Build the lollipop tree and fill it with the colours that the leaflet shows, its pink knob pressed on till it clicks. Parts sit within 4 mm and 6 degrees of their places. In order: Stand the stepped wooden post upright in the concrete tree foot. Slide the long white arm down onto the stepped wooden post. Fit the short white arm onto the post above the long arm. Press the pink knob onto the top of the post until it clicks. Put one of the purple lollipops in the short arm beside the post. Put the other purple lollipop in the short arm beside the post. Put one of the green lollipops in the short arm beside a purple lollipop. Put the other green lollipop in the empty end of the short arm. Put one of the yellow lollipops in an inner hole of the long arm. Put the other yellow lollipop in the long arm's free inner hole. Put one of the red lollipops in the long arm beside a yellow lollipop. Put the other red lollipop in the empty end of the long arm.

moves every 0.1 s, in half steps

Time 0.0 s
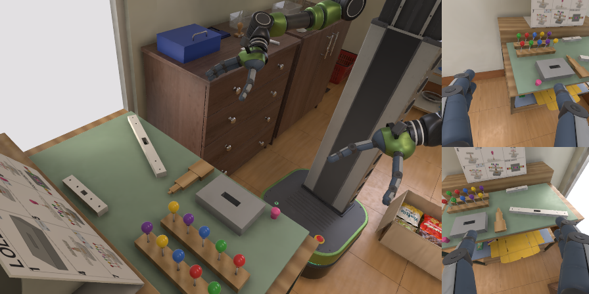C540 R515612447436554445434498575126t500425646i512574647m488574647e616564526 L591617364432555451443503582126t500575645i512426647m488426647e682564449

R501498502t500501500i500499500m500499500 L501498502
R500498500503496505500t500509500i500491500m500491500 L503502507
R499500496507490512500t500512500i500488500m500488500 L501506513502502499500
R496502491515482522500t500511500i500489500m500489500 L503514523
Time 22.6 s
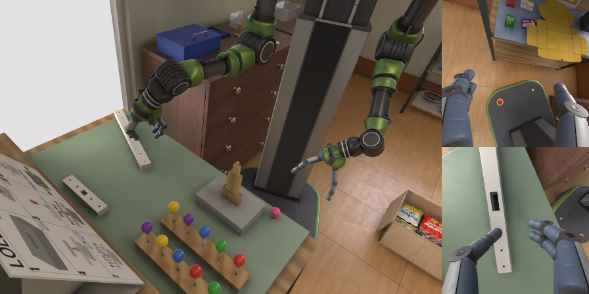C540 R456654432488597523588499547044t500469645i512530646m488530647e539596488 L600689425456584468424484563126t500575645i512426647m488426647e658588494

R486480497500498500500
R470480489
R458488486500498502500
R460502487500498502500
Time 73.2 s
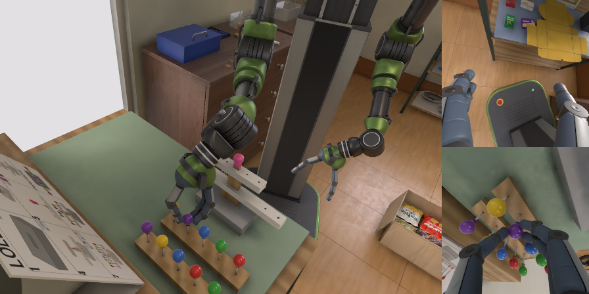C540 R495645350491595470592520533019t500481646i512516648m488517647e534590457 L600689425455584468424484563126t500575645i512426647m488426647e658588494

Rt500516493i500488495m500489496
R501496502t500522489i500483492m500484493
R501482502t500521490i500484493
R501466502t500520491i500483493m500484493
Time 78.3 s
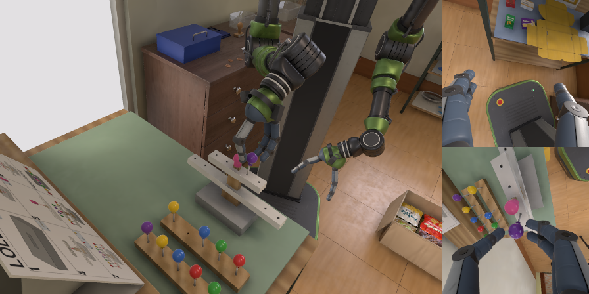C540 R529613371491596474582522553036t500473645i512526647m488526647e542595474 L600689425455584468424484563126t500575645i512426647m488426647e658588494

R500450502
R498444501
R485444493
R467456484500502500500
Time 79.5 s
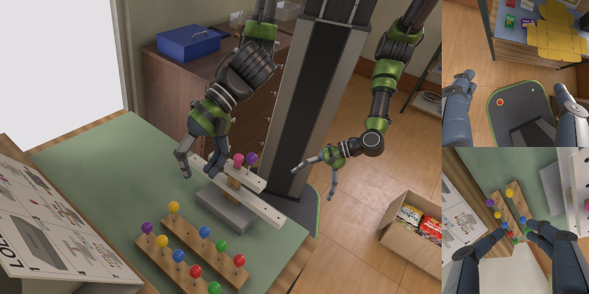C540 R498615355489596473585523546036t500473645i512526647m488526647e535591459 L600689425455584468424484563126t500575645i512426647m488426647e658588494

R406568452496506501500
R406570452496506501500
R412570455496506501500
R423568460498506501500
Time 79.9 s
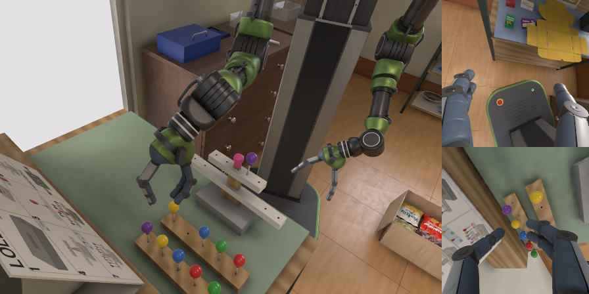C540 R481627346488595472587524543036t500473645i512526647m488526647e529587452 L600689425455584468424484563126t500575645i512426647m488426647e658588494

R447560473498506501500
R469548485
R489530495
hold
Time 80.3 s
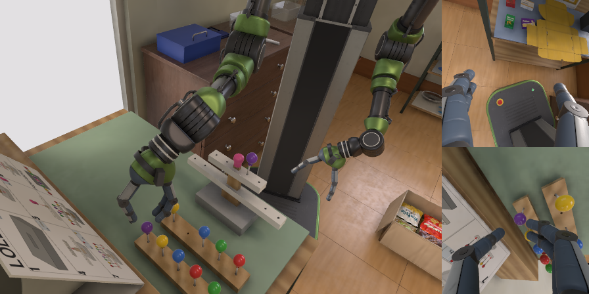C540 R473637343487595471588524540036t500473645i512526647m488526647e525585447 L600689425456584468424484563126t500575645i512426647m488426647e658588494

hold
hold
R501510502
R501522502
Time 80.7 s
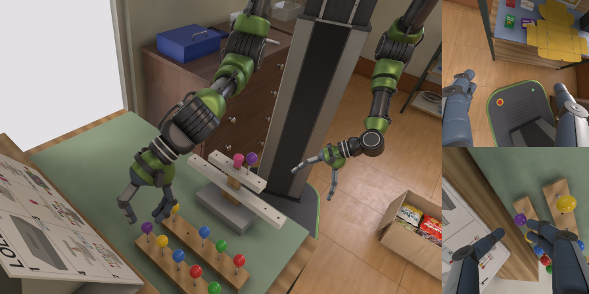C540 R473637343486595471588525540036t500473645i512526647m488526647e525585447 L600689425455584468424484563126t500575645i512426647m488426647e658588494

R501534502
R501536502499502498500
R501532502
R501522502
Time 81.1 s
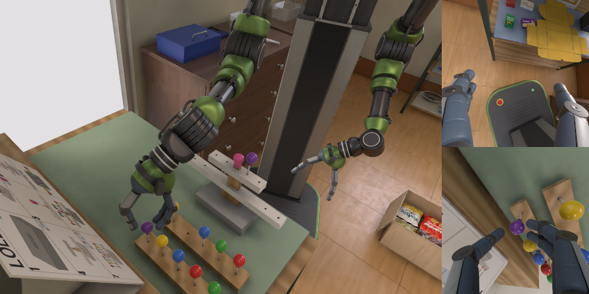C540 R473643343487595471588524540036t500473645i512526647m488526647e525584447 L600689425455584468424484563126t500575645i512426647m488426647e658588494

R500512502
hold
hold
Rt500504500i500495500m500495500
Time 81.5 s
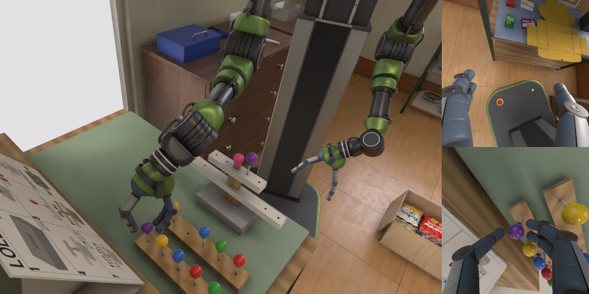C540 R473646343487595471589524539036t500473645i512526647m488526647e525584446 L600689425455584468424484563126t500575645i512426647m488426647e658588494

Ri500494500
Rt500505500i500494500m500495500
Rt500504500i500494499m500495500
Rt500504500i500494499m500495500
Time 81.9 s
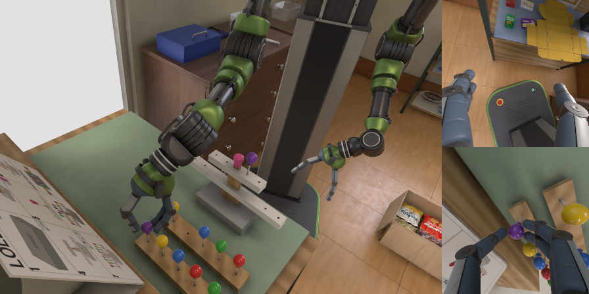C540 R473646343487595471589524539025t500478645i512520647m488521647e525584446 L600689425455584468424484563126t500575645i512426647m488426647e658588494

Rt500504500i500494500m500495500
Rt500504500i500495500m500495500
Rt500499500i500495500m500495500
Rt500504499i500497499m500497499
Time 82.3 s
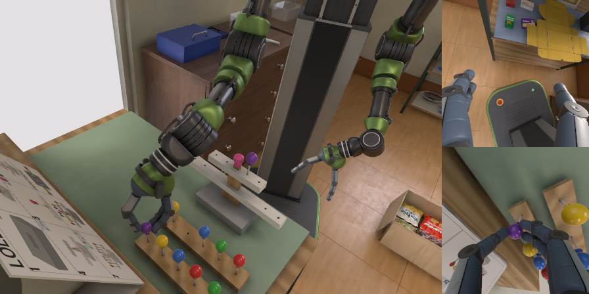C540 R473646343487595471589524539018t500480646i512515647m488516647e525584446 L600689425455584468424484563126t500575645i512426647m488426647e658588494

Rt500512495i500492496m500492496
Rt500521491i500487494m500487494
Rt500522490i500485493m500485493
R501494502t500520491m500485494
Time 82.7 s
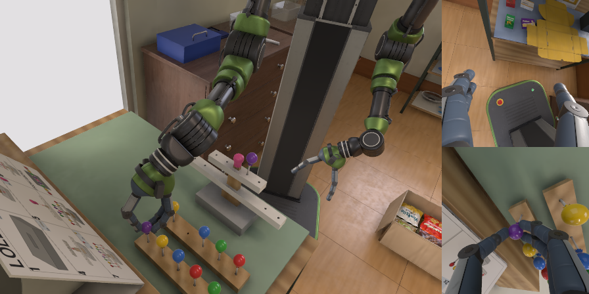C540 R473646343487595471589524539015t500483644i512514646m488515646e525584446 L600689425455584468424484563126t500575645i512426647m488426647e658588494

R501480502
R501464502t500519492
R505444505
R512428511500502500500
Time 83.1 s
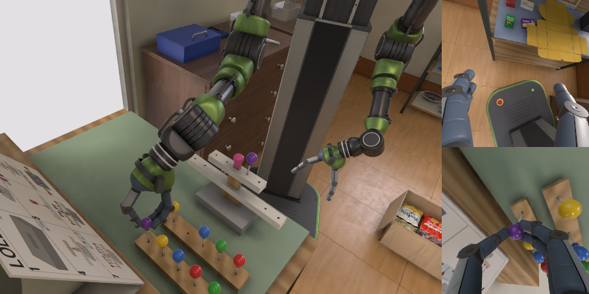C540 R473641343487595471589524539015t500483644i512514646m488515646e525585447 L600689425455584468424484563126t500575645i512426647m488426647e658588494

R528416529500504500500
R547410546500506500500
R563416564500506500500
R574422570499506498500
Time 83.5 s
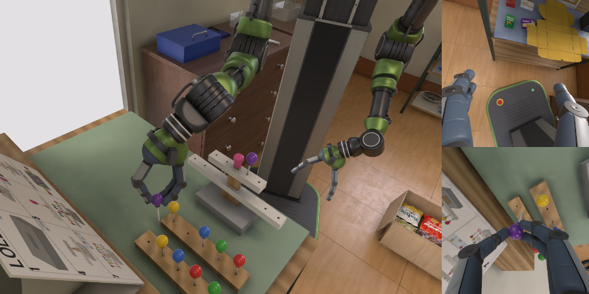C540 R479627348486595471590524537015t500483644i512514646m488515646e530588454 L600689425456584468424484563126t500575645i512426647m488426647e658588494

R579432578499508498500
R580438580500508498500
R582444580500508498500
R584446581500506498500
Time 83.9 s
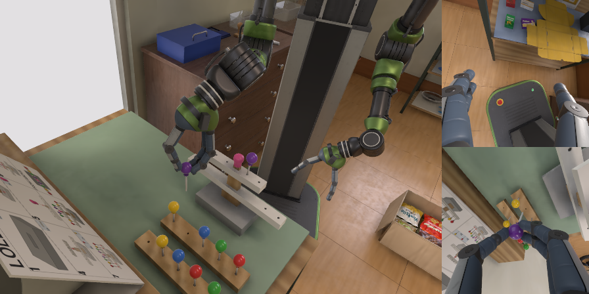C540 R493615361486594471591524533015t500483644i512514646m488515646e536593465 L600689425455583468424484563126t500575645i512426647m488426647e658588494

R585448583500506498500
R584450583500508498500
R577458575
R567472565500506498500
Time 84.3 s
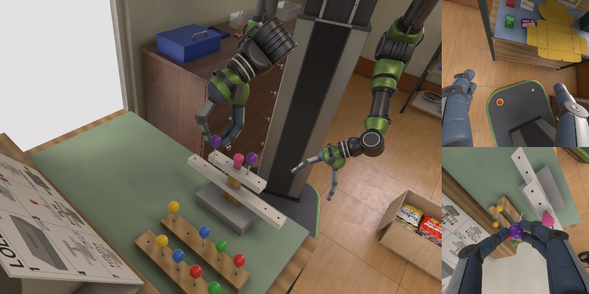C540 R509605377485594471593524528015t500483644i512514646m488515646e540595475 L600689425455584468424484563126t500575645i512426647m488426647e658588494

R547496546
R527514527500504500500
R512518511
hold
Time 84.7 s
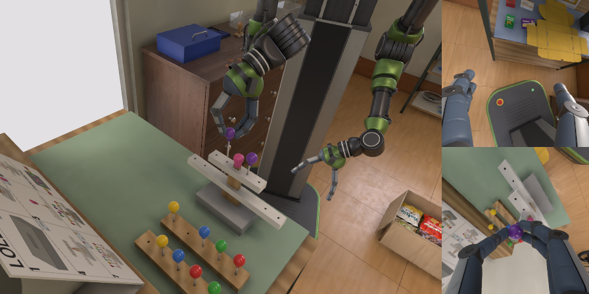C540 R516605382485594471594523526015t500483644i512514646m488515646e541596480 L600689425455583468424484563126t500575645i512426647m488426647e658588494

hold
hold
hold
R500500502
R501506502500500502500
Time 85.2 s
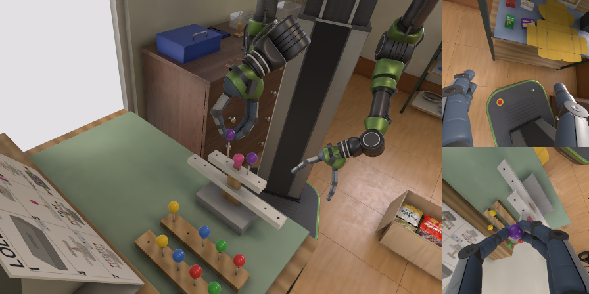C540 R516606382485594471594523526015t500483644i512514646m488515646e541596481 L600689425455584468424484563126t500575645i512426647m488426647e658588494

R502510500
R502512500
R502510500
R501510502
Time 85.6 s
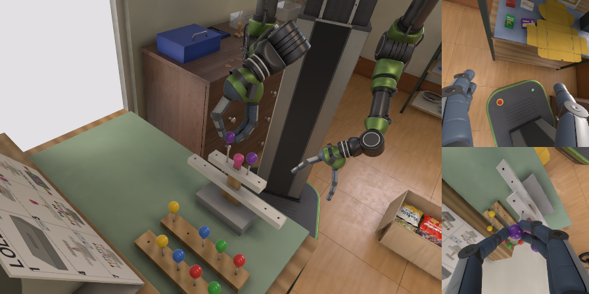C540 R516609382484594471593524526015t500483644i512514646m488515646e541596481 L600689425455584468424484563126t500575645i512426647m488426647e658588494

R501512502
R502512500
R500512500
R500512502
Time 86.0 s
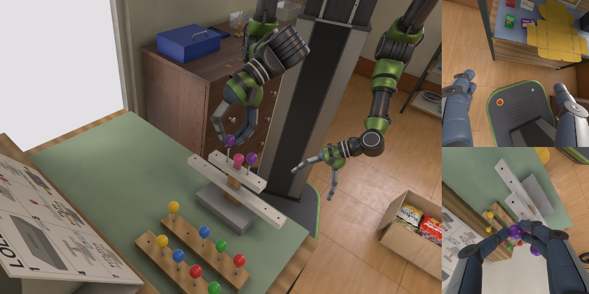C540 R516611382484594471593524526015t500483644i512514646m488515646e541596482 L600689425455584468424484563126t500575645i512426647m488426647e658588494

R500510502
R501510502
R501508502
hold
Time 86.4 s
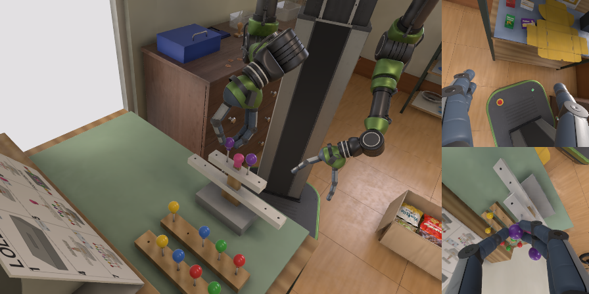C540 R516613382484594471593524526015t500483644i512514646m488515646e541596483 L600689425455584468424484563126t500575645i512426647m488426647e658588494

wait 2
Rt500514495i500488496m500488496
Rt500505499i500496499m500496499
Rt500499500i500501500m500501500
Rt500498500i500502500m500502500
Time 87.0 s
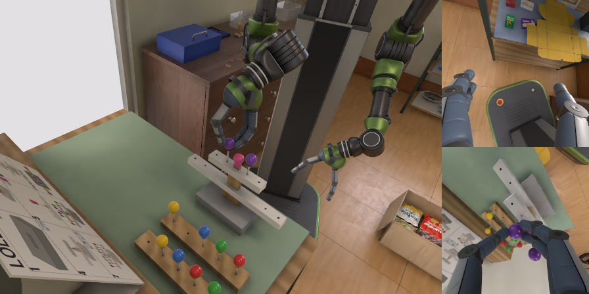C540 R516613382484594471593524526018t500481645i512516647m488517647e541596483 L600689425455584468424484563126t500575645i512426647m488426647e658588494

Rt500497500i500503500m500503500
Rt500496500i500504500m500504500
Rt500492500i500510500m500509500
Rt500494500i500508500m500507500
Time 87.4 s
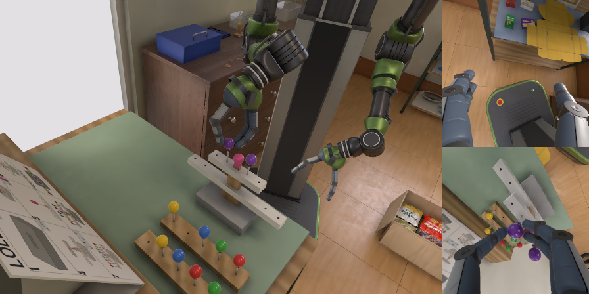C540 R516613382484594471593524526030t500475645i512522647m488522647e541596483 L600689425455584468424484563126t500575645i512426647m488426647e658588494

Ri500506500
Rm500502500
R500496502
R500484502
R500468502t500500501
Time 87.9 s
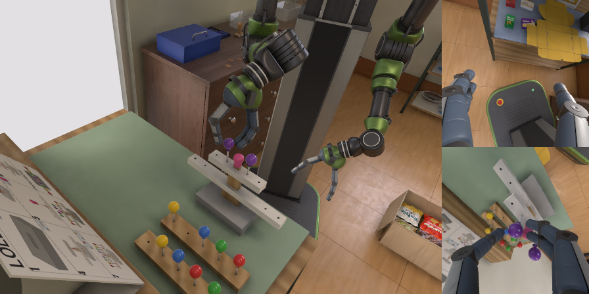C540 R516612382484594471593524526036t500473645i512526647m488526647e541596483 L600689425455584468424484563126t500575645i512426647m488426647e658588494

R500452502
R500442500
R502434492500498500500
R500430482500496500500
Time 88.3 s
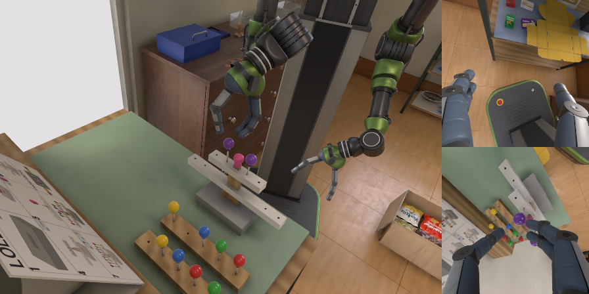C540 R516603382484594471593524526036t500473646i512526647m488526647e541595479 L600689425455583468424484563126t500575645i512426647m488426647e658588494

R499450459500494500500
R498478438500492500500
R499518416500490498500
R499544405500488498500
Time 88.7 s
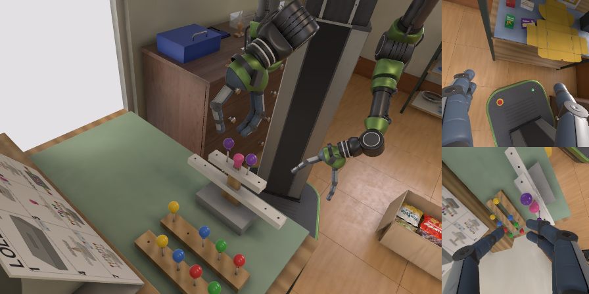C540 R516597374485594470592524530036t500473646i512526647m488526647e541594468 L600689425455583468424484563126t500575645i512426647m488426647e658588494

R500564403499488498500
R499574405499488498500
R499578407499488498500
R498580409498488500500
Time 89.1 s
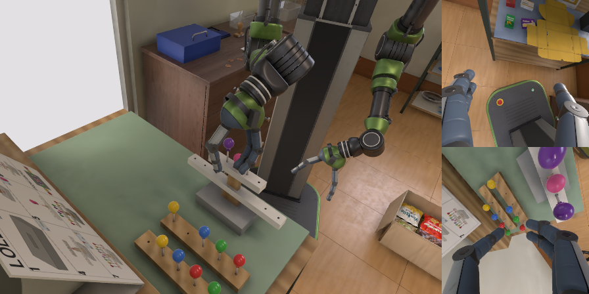C540 R515610354489595470590522538036t500473646i512526647m488526647e540591459 L600689425455584468424484563126t500575645i512426647m488426647e658588494

R500584412496488499500
R500588418497488497500
R500590428497488497500
R499588442499490498500
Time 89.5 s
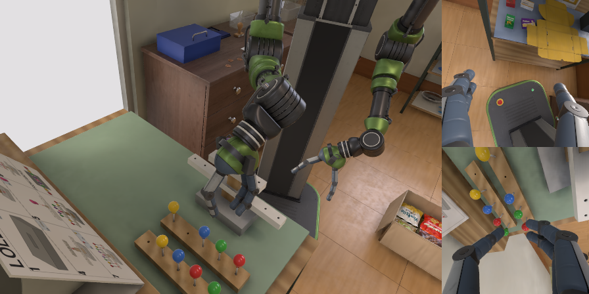C540 R515625339492595469587522544036t500473646i512526647m488526647e539587450 L600689425455584468424484563126t500575645i512426647m488426647e658588494

R500576463498492500500
R500558482498494500500
R501532496
R500514502
